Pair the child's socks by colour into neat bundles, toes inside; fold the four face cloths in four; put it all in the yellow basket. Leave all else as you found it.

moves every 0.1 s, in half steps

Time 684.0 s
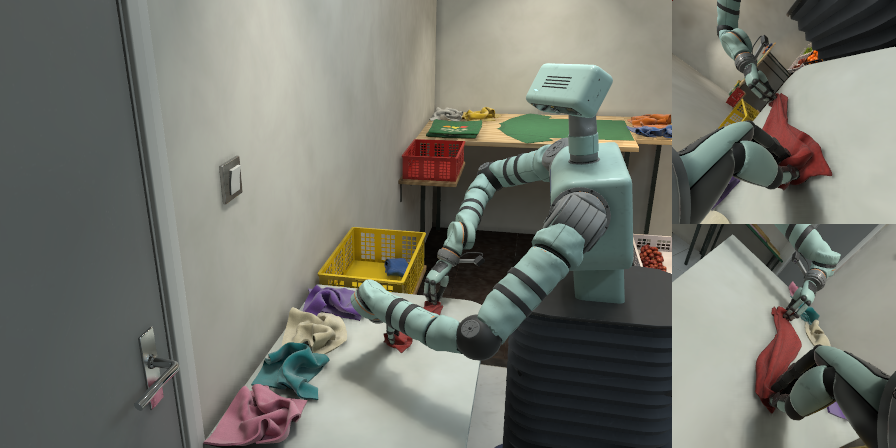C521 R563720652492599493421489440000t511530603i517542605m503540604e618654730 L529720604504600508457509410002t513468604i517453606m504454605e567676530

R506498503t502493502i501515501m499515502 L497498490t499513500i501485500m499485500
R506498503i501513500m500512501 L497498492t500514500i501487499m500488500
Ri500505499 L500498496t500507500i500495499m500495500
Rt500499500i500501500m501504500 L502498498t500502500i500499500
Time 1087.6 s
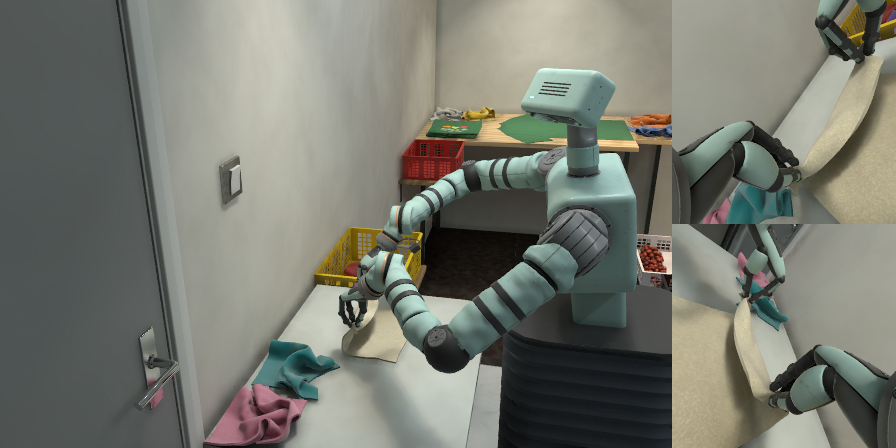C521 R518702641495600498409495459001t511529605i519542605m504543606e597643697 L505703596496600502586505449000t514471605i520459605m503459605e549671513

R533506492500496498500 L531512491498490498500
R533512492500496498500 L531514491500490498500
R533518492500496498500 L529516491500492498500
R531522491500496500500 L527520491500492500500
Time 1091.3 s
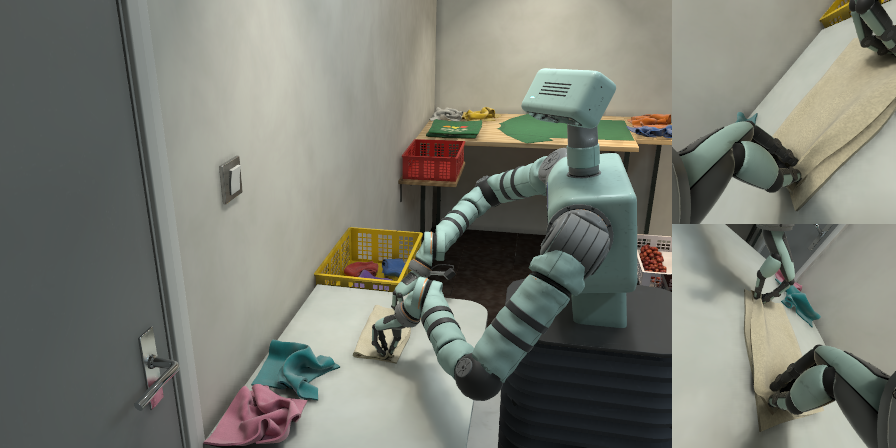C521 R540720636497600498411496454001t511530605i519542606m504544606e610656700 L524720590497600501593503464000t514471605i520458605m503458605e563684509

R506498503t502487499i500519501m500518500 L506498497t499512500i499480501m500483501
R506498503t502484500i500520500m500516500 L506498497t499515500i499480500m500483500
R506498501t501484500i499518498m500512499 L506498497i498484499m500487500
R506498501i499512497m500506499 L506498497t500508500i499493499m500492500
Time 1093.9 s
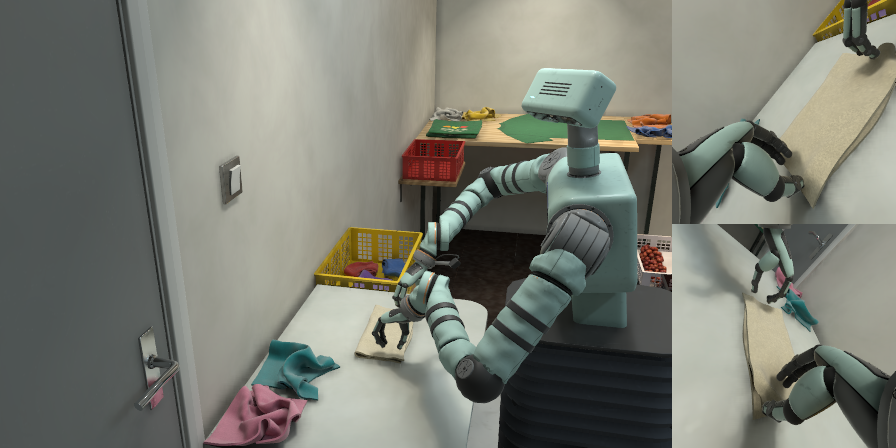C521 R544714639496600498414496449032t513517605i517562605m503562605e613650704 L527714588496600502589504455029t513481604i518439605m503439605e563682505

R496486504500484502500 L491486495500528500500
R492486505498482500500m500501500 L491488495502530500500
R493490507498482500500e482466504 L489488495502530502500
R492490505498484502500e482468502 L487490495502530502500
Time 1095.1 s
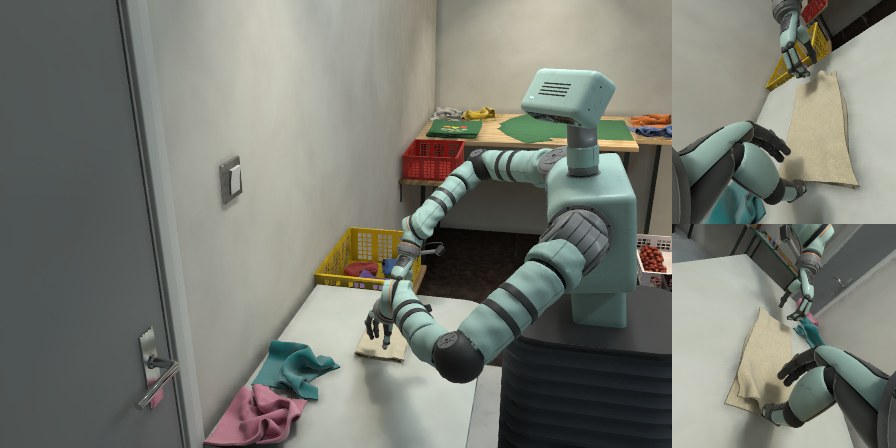C521 R538711643496600494440492420035t513516604i517563605m503563605e605636704 L520711588497600506540507408035t513484604i518437605m503437605e550663493

R496496504500484502500 L496496498502530502500
R496498504500484500500 L496498500502530500500
R494498503498486500500 L496498500502530500500
R494498503498486500500 L494496501502528500500
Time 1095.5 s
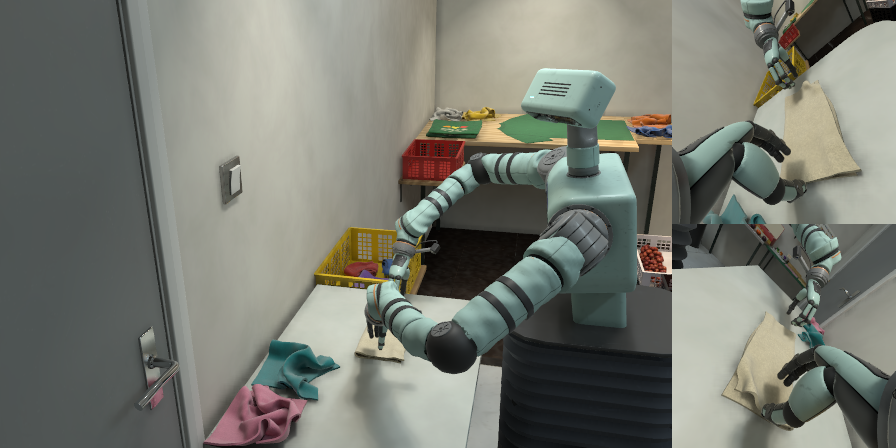C521 R536711644496600492450491414035t513516604i517563605m503563605e605639703 L518711588499600508517508402035t513484604i518437605m503437605e547658494

R496498504500484500500 L496498500502528500500
R496498504500484502500 L496498500500530500500
R496498502498486502500 L496498500500530500500
R496498504498486500500 L498498500502530502500
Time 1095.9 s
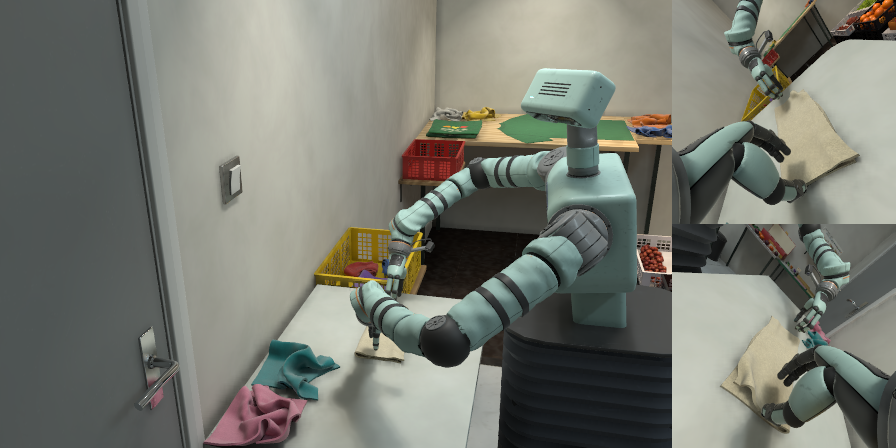C521 R535711645496600491461490409035t513516604i517563605m503563605e604642702 L517711588501600509495509401035t513484604i518437605m503437605e545656497

R498498504498486500500 L498498500502528502500
R498498500498486502500 L498498500502526500500
R498498500500490502500 L500500500500520500500
R498498502500492500500 L500500500500516500500
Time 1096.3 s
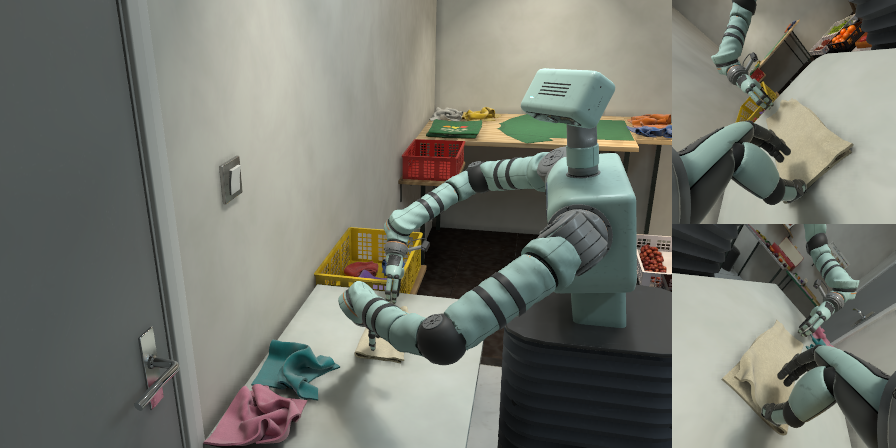C521 R534711646496599490469489405035t513516604i517563605m503563605e603645701 L517712588502599510477510403035t513484604i518437605m503437605e544657500

R500498500
hold
L502496500500500500500
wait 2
R500502498 L504502502
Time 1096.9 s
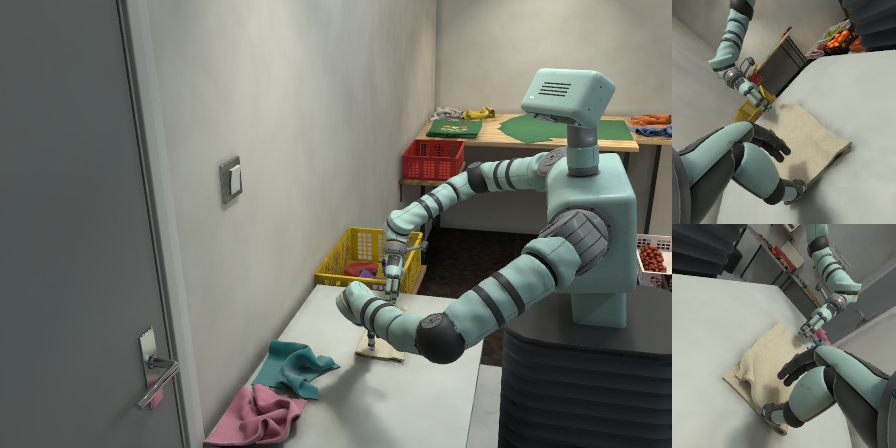C521 R534712646497599489471489405035t513516604i517563605m503563605e602645700 L517711588503599510474511404035t513484604i518437605m503437605e544658501

R500508496 L509508505502502500500
R499512494498498500500 L511512507
R499516494496498502500 L511516509502502500500
R501520494496498502500e493518489 L511520507504502500500
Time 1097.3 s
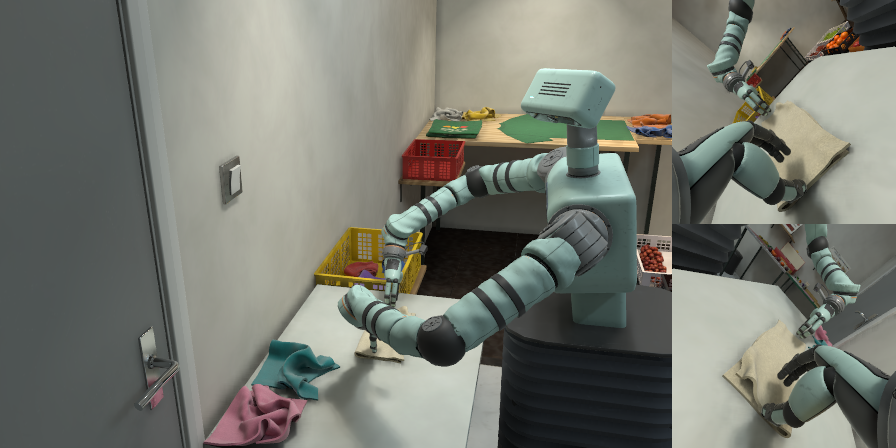C521 R534715645496599488472487405035t513516604i517563605m503563605e602648699 L518715590503599511473512404035t513484604i518437605m503437605e545660503

R502522496 L509524505
R502522498498500500500 L504524502502500500500
R502522498 L504520500
R502518500 L502516500
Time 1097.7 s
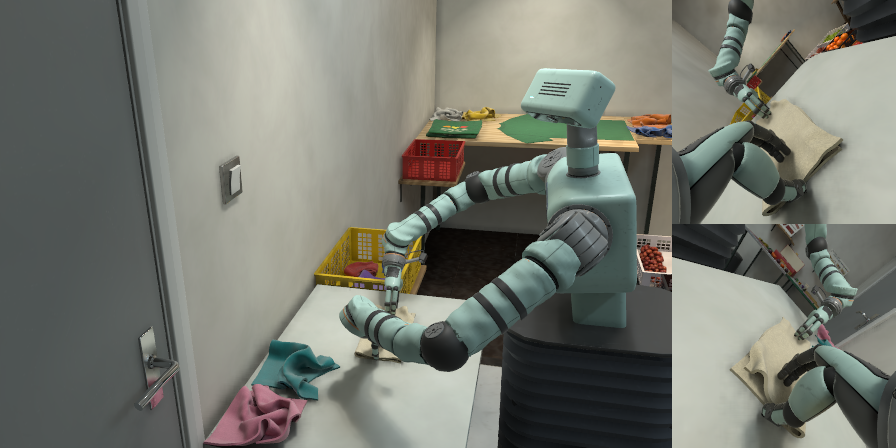C521 R534721644496599486472485405035t513516604i517563605m503563605e601652697 L519720591504599513473514405035t513484604i518437605m503437605e546664504

R502510500 L502510500
R502508498 L502506500t500500501
Lm500500501
Rt500499501i501500501
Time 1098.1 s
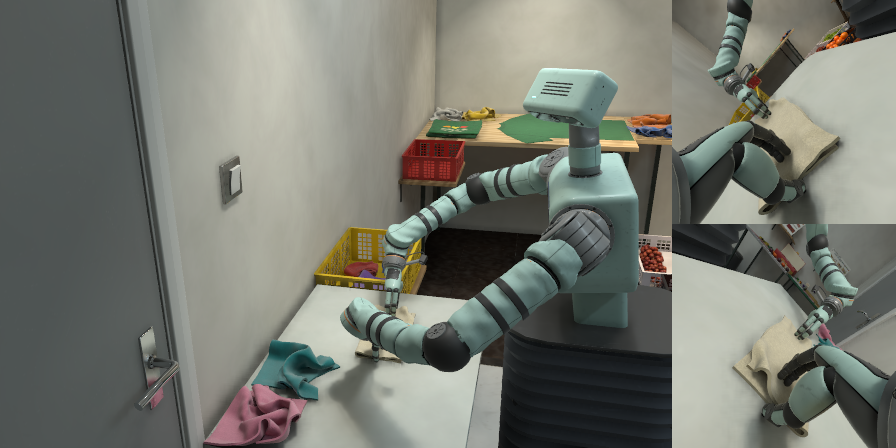C521 R534721644496599487472486405035t513516604i517563605m503563605e601652696 L519721591504599513473514405035t512484604i518437605m503437605e546664505

L500506500
hold
Li500501500
Rt499502500i500496499m500498500 Lt500498500i500503500m500503500
R502508498t500504500i500493499m500495500 L502506502t500496500i500505500m500506500
R499508494i500494500 L503506506
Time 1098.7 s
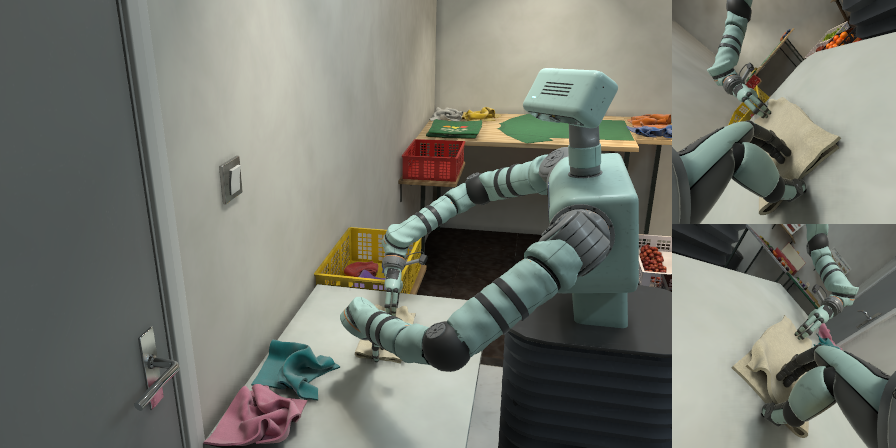C521 R533721644496599487472487405032t513516605i518559605m504561605e601652696 L519721591504599513473513405032t513484605i518439605m503440606e546664505

R499508492t500505500i500495500m500495500 L503506508t500495500i500505500m500506499
R499508492i500495500m500495500 L503506506t500495500i500505500m500506499
R499508492i500494500m500495500 L503506506t500495500i500505500m500506500
R501508492t500506500i500495500m500495500 L503506506t500495500i500505500m500505500
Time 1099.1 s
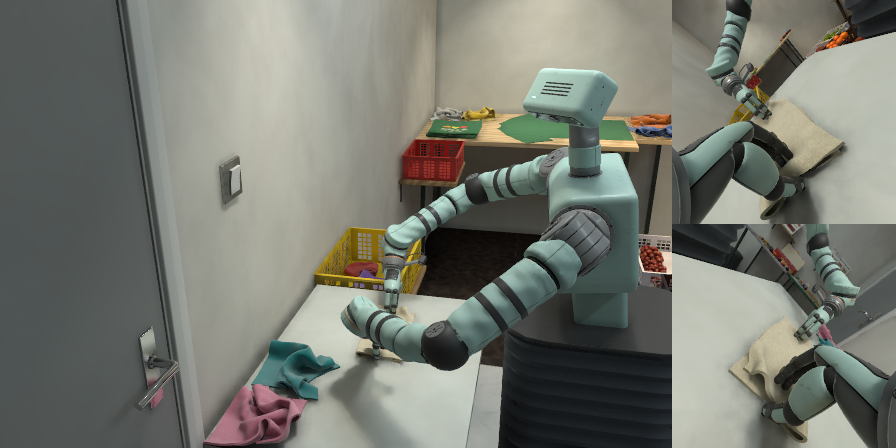C521 R533721643496599487472486405025t513517605i518554606m504556605e600652696 L520721593504599513473513405023t513481605i518445605m503445606e546665506

R501508492i500494500m500495500 L503506506t500495500i500505500m500505500
R499508492t500506500i500494500m500495500 L505506506t500494500i500505500m500506500
R499508494t500506500i500494500m500495500 L505506506t500494500i500505500m500505500
R501508494t500507500i500493500m500495500 L502506504t500494500i500505500m500506500
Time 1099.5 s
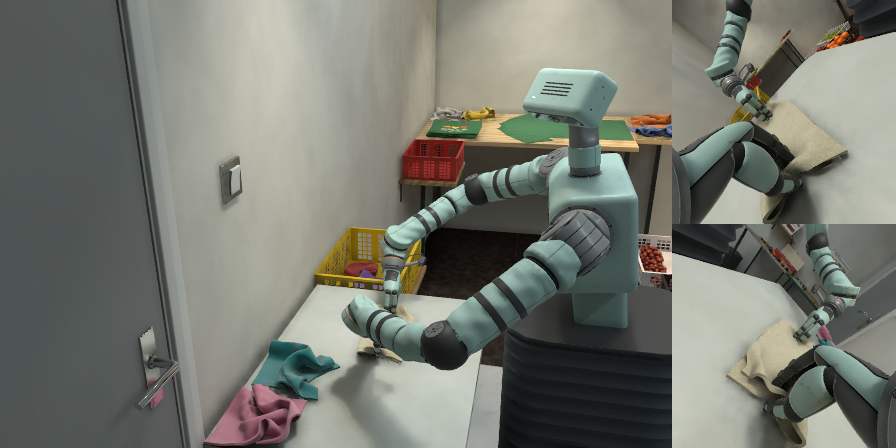C521 R532721641496599486472486405014t513522605i518548606m504550605e600653695 L520721594504599513473514405013t513476605i518451606m503451605e546665507

R501508494t500507500i500493499m500495500 L502506504t500493500i500506500m500506500
R501508494t500507499i500492498m500495500 L503506506t500492500i500506500m500504500
Rt500507499i500497499m500495500 Lt500496499i500507499m500500499
Rm500495500 Li500508498
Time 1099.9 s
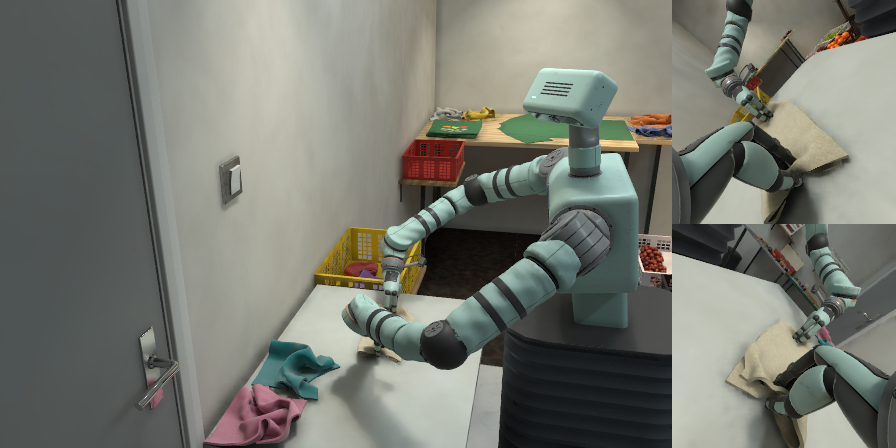C521 R532721640496599486472485405006t513525605i518543606m504545605e599653695 L520721595504599513473514405010t513476606i518455606m503453605e546665507

R502508500t500505499m500499500 Lt500489497i500505498m500503499
Rt500512496i499493497m500497498 Lt501481495i499509496m500506498
Rt501520493i498488495m500495497 Lt502473491i498513494m501508497
Rt502524491i498485494m500493497 Lt503472490i498515493m501508497
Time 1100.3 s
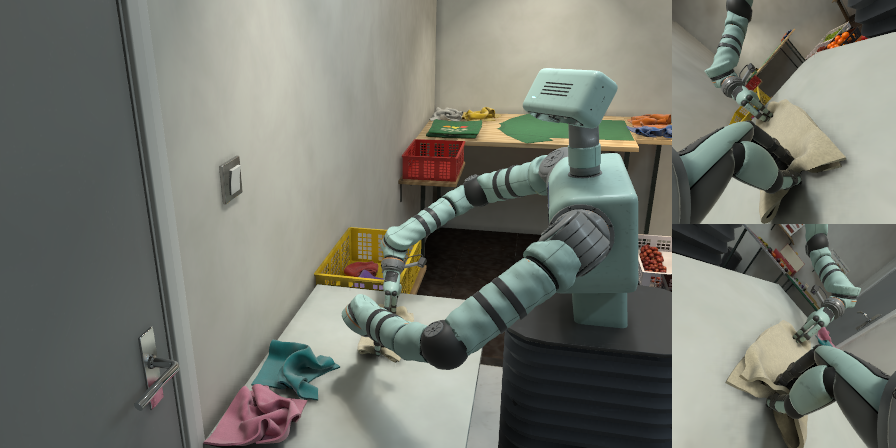C521 R532721640496599486472485405004t513527605i517542605m504544605e599653695 L520721595504599514473514405006t512474605i516455606m504455605e546665508

hold
R502506502
Rt503524491i499486493
Rm501494497 L504504500i495513494
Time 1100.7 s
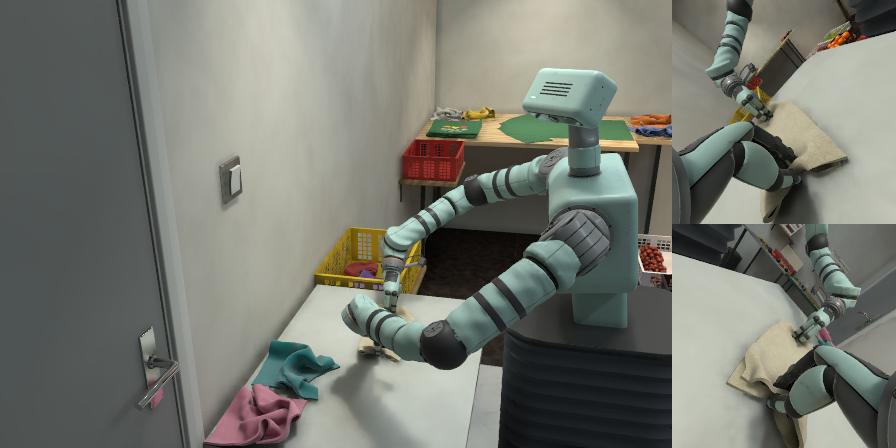C521 R532721640496599486472485405003t513526605i518541605m503543605e599653695 L520721595504599514473514405005t513474606i522457605m504455605e546665508

R504502500502500500500 L504500500
R506494497504500500500t502524491 L504494500498502500500
R505486493504500498500 L506486501496502502500
R505478491504500498500 L506478503494500503500
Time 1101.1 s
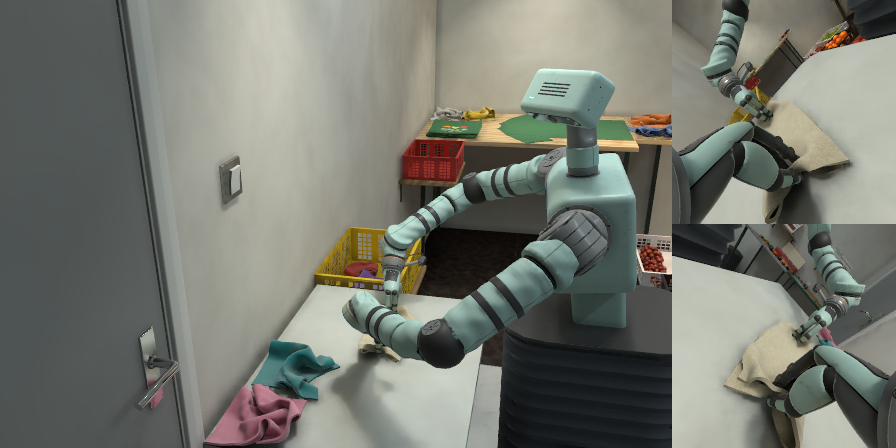C521 R532720639497599488472488405002t514527605i519541605m504543604e599651695 L521720595503599512472512405005t513474606i523458605m504455606e545664507

R505472491506500499500i497486493 L508472503494500501500
R505470489506500499500 L508470503494502501500
R505468487506502497500e486470501 L507468505494502503500
R505470489506502497500e486468501 L505470506494502503500
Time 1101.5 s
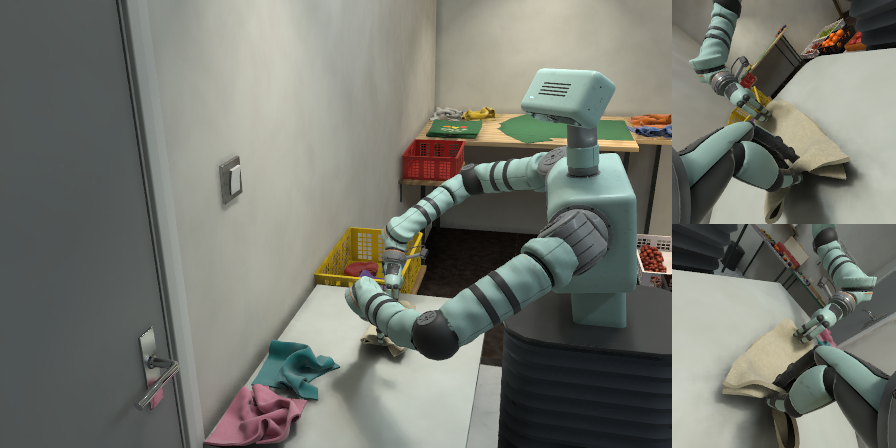C521 R533713637498600493471493405002t513527605i519541605m504543604e597645697 L522713596501600507471507404005t513474606i523458605m504455606e543659507

R505472491504500498500 L504474504496502500500
R505476491504500498500 L506476503496500500500
R503480492504500500500 L504478502496500500500
R503484494504500500500 L504484502m500507496
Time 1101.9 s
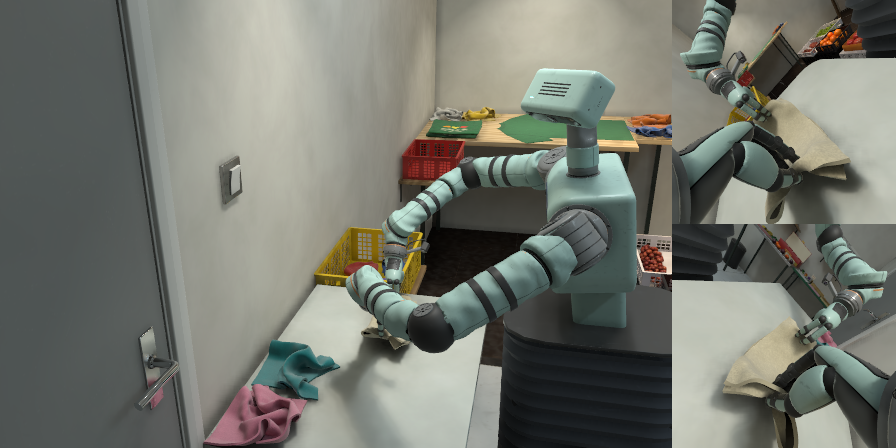C521 R534709636499600496471496404002t513527605i518541605m504543604e596640697 L522709597501600504471504404004t513474606i523458605m504455606e541656508

R502490496 L504490502498502500500
hold
hold
hold
hold
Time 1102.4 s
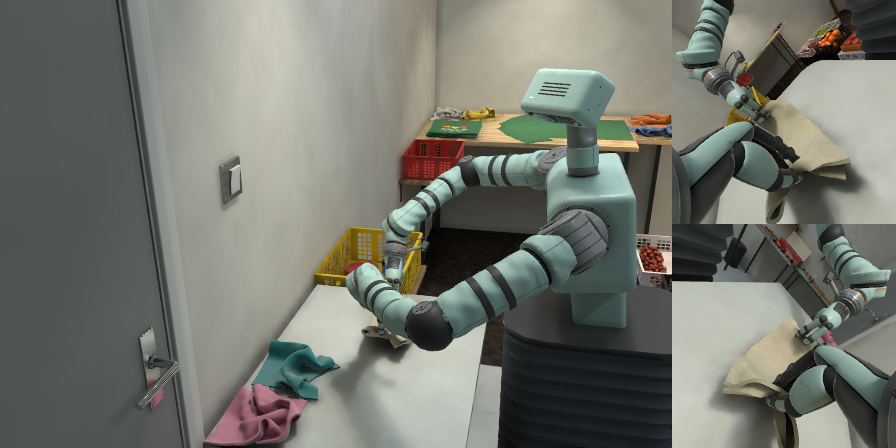C521 R534708635499600497471496404002t513527605i518541605m504543604e595639697 L522708597501600503470503405004t513474606i523458605m504455605e540655508

R504486496 L504488496
R503474490 L503476494e493482493
R503464486 L503466488
R502460480 L504460483
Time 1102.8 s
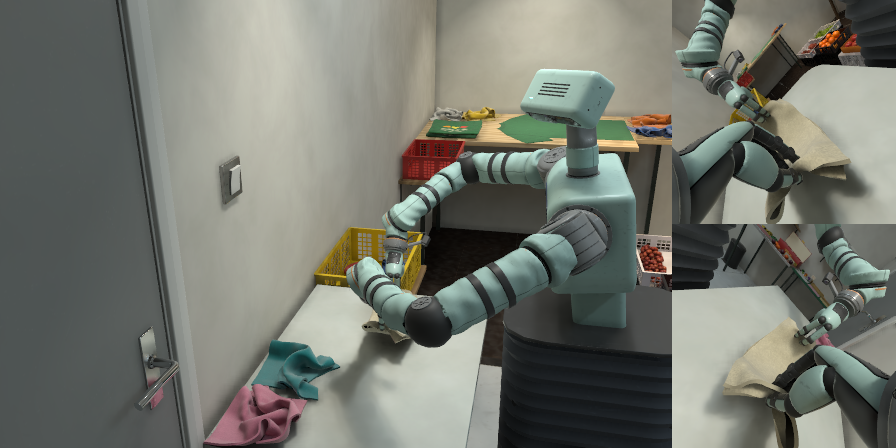C521 R534703633499600497471496405002t513527605i518541605m504543604e595636698 L523703595501600503470503405004t513474606i523458605m504455605e539652506

R501458474 L502456478
R503458470 L501456474
R502460466 L503462472
R500466462 L503468468
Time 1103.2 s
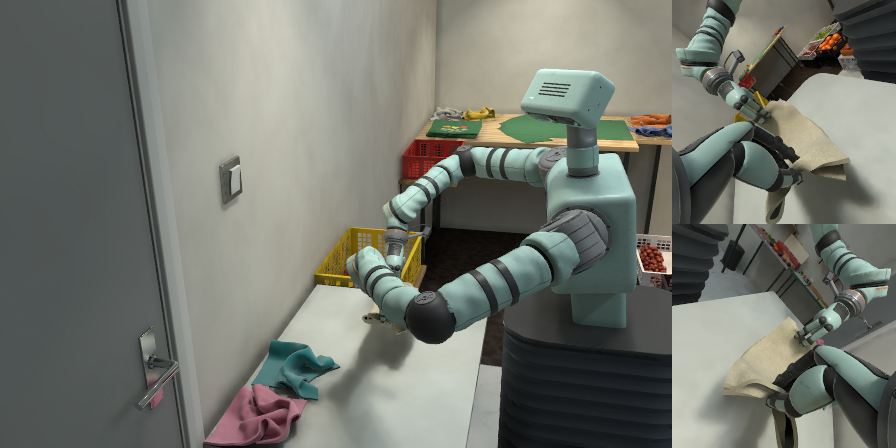C521 R534694626499600497471497404002t513527605i518541605m504543604e592631696 L523694589501600503471503404004t513474606i523458605m504455605e539646500

R500472458 L500470462
R501474456e476482478 L500474460500500500500
R501476456e475482476 L500478458
R502482458e478490478 L500484458
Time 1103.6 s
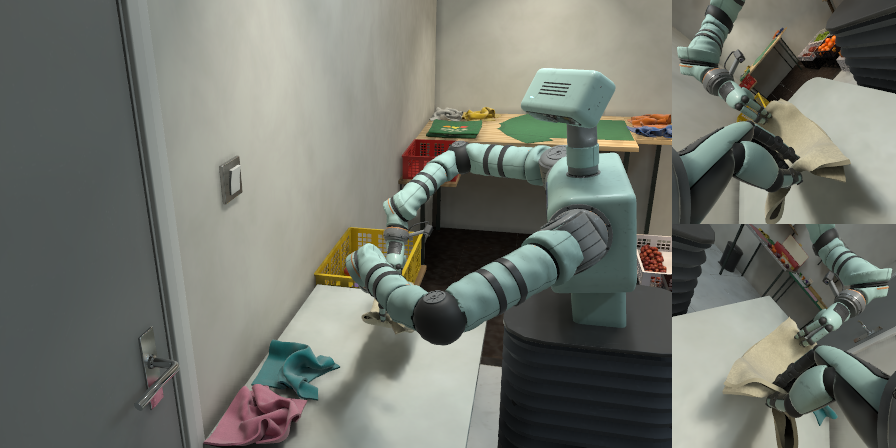C521 R533689616499600497471497404002t513527605i518541605m504543604e587627692 L522689580501600504471504404004t513474606i523458605m504455605e541642492

R500488464e480496480 L498488466
R499492474 L499492476
R503494486 L501494488
hold
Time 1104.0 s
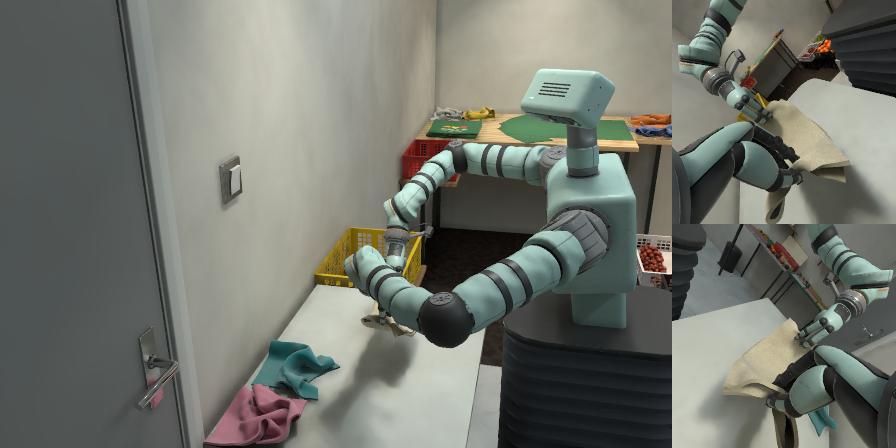C521 R533688611499600497471497404002t513527605i518541605m504543604e584626689 L522688576501600504471504405004t513474606i523458605m504455605e543640488

hold
hold
L502498500
hold
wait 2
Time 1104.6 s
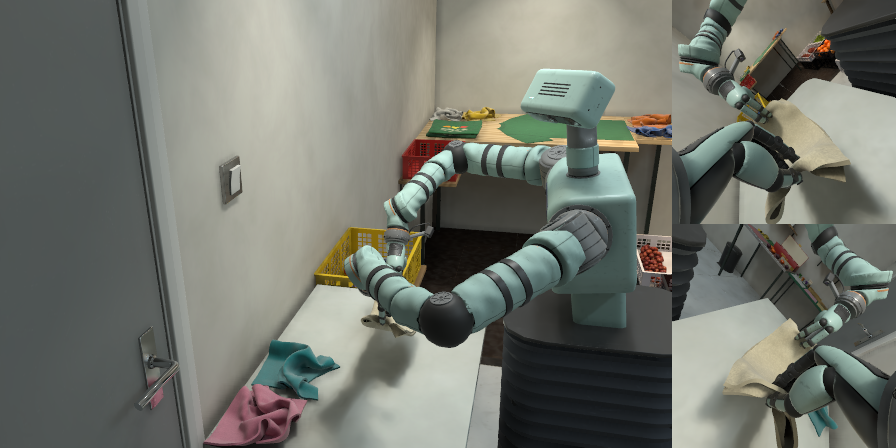C521 R533688611499600497471496404002t513527605i518541605m504543604e584626689 L522688576501600503471504404004t513474606i523458605m504455605e543640488

B500498500
B500492500
B500484500
B501476500
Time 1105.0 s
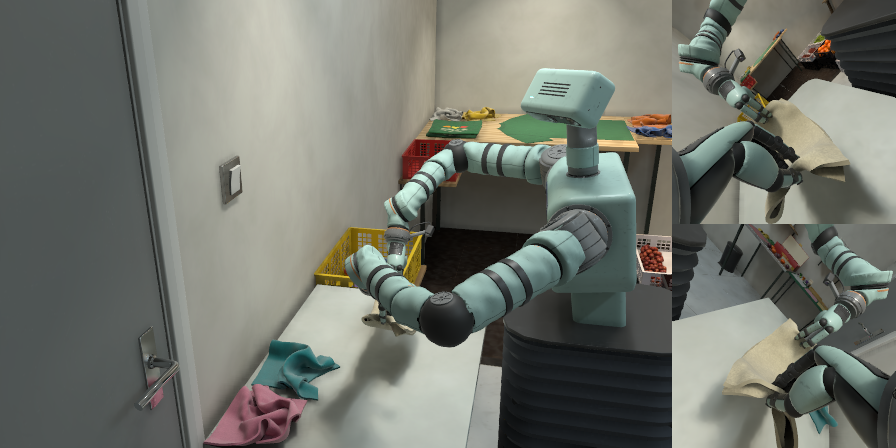C521 R534688614499600497471497404002t513527605i518541605m504543604e585626693 L522688578501600504471504404004t513474606i523458605m504455605e544640491

B501468500
B500461500
B501454500
B501448500
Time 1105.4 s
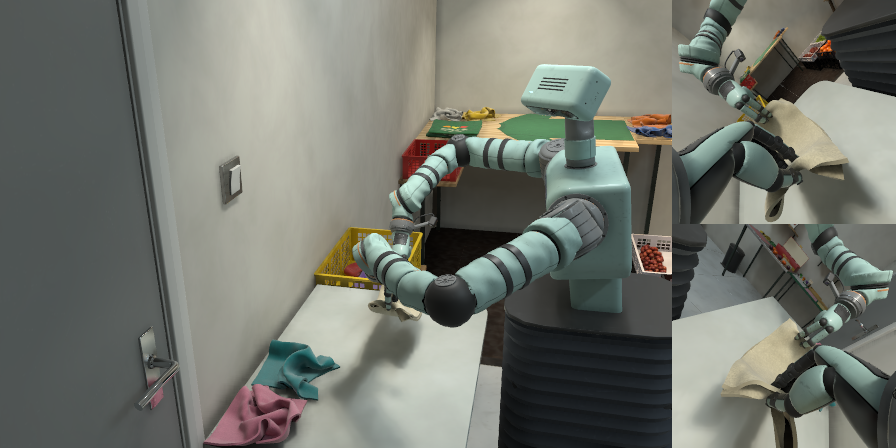C521 R539688631499600497471497404002t513527605i518541605m504543604e590626709 L527688595501600504471504405004t513474606i523458605m504455605e549640508

R502498502 B501443500
B501438500
B501435500
B501433500
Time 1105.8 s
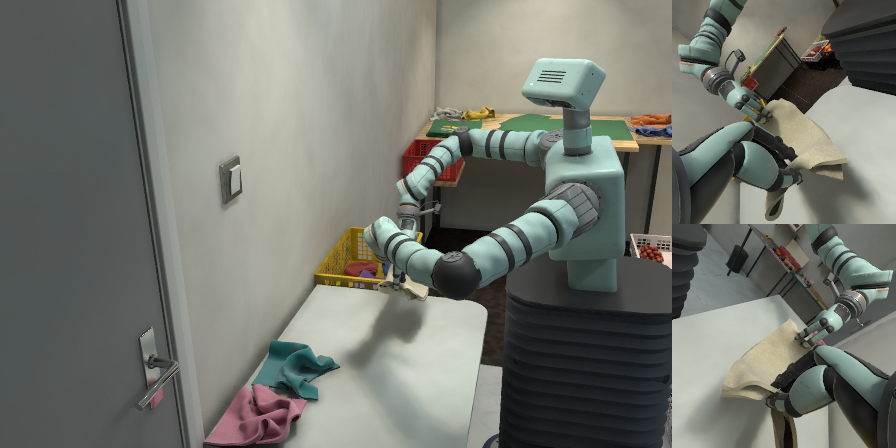C521 R546688657499600497471497404002t513527605i518541605m504543604e597626735 L535688622501600504471504404004t513474606i523458605m504455605e556640534

B501431500
B501431500
B501432500
B501434500
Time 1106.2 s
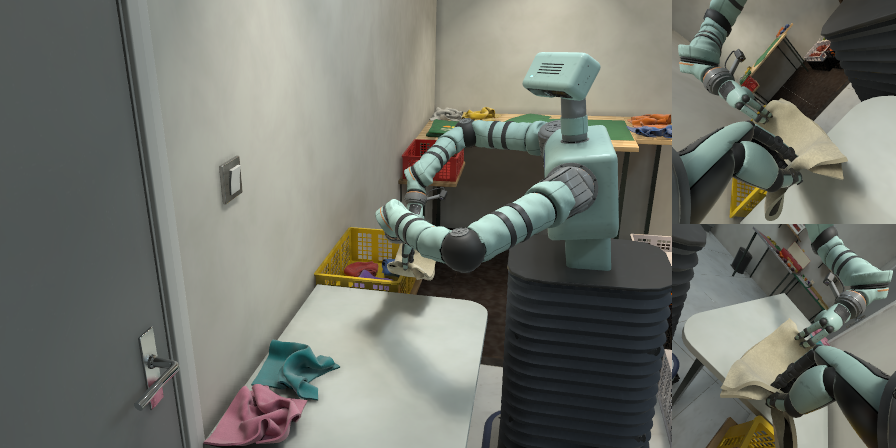C521 R554688687499600497471496404002t513527605i518541605m504543604e605626764 L543688651501600503471503404004t513474606i523458605m504455605e565640563

B501437500
B501441500
B501446500
B501452500
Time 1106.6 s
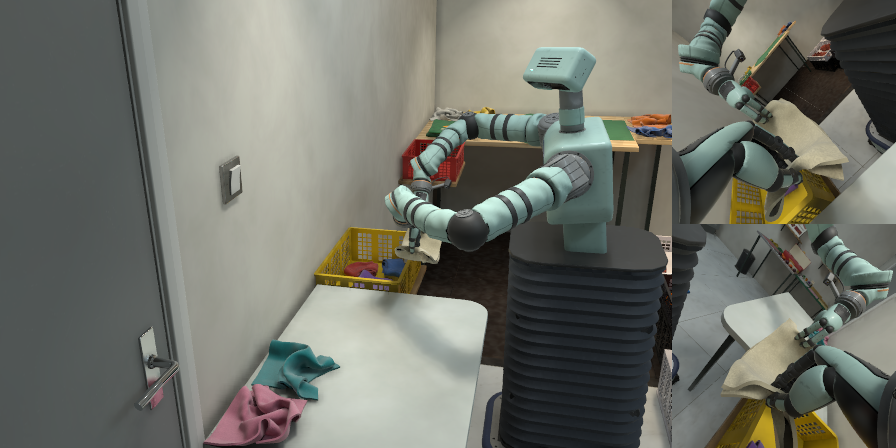C521 R562688713499600496471496404002t513527605i518541605m504543604e613626790 L551688677501600503471503404004t513474606i523458605m504455605e572640589

B501459500
B501465500
B500472500
B500481500
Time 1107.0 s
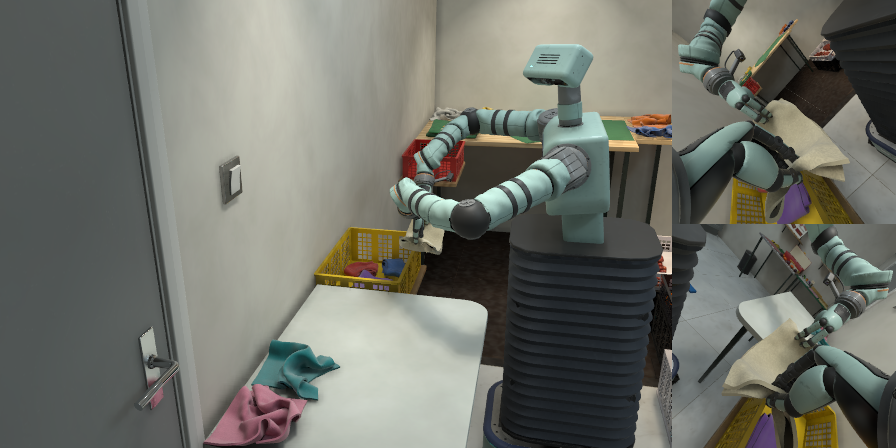C521 R566689729499600496471496404002t513527605i518541605m504543604e617626806 L555688693501600503471503404004t513474606i523458605m504455605e577640604

B500490500
B502496500
B510499500
B523500500
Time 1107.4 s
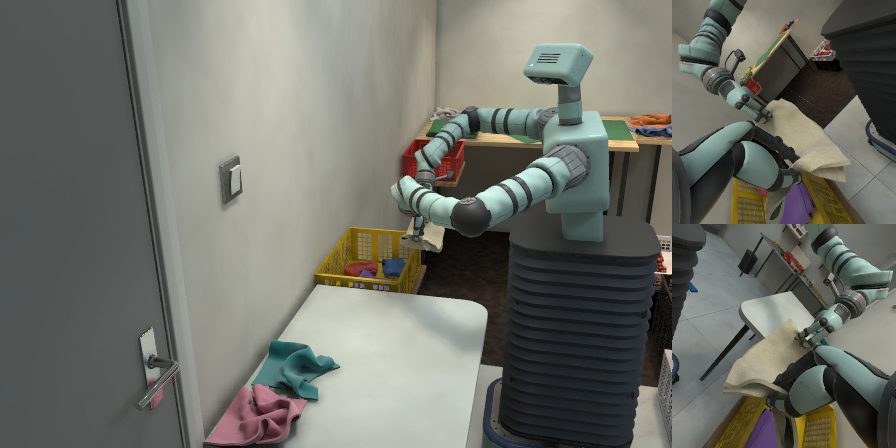C521 R566688731498600497471496404002t513527605i518541605m504543604e616626809 L555688695500600504471504404004t513474606i523458605m504455605e576640608

B535499500
B544498500
B550497501
B552497501
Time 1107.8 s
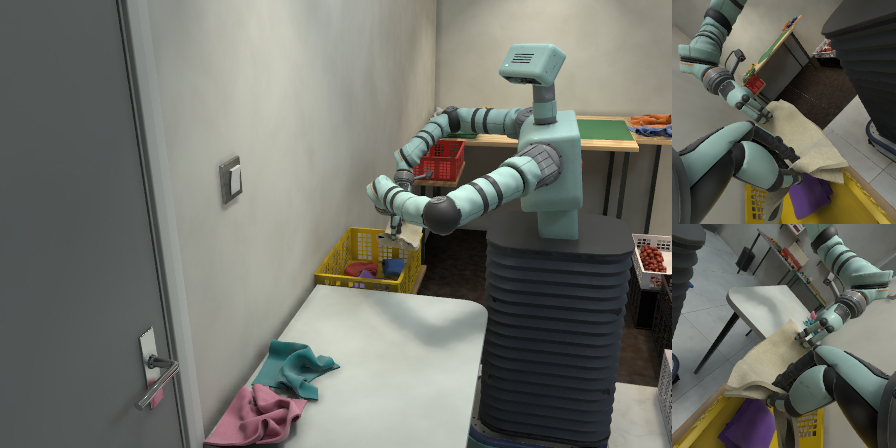C521 R547689738499600497471496404002t513527605i518541605m504543604e598626815 L536689702501600503471504404004t513474606i523458605m504455605e558641614

B551497500
B546498500
B538498500
B528498500
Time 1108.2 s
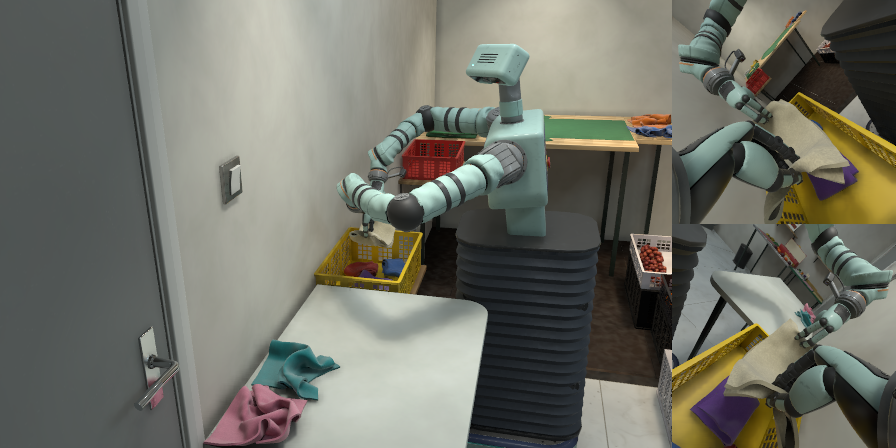C521 R528689745499600497471496404002t513527605i518541605m504543604e579625822 L517689709501600503471504404004t513474606i523458605m504455605e539640620

B515499500
hold
hold
hold
